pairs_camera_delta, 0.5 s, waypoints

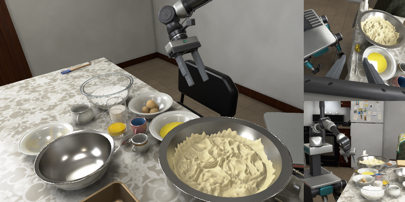R 173 -79 929, 38 91 -13, -85 29 -44, 60. Camera 561, -10 -87 -49

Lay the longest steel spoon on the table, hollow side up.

done
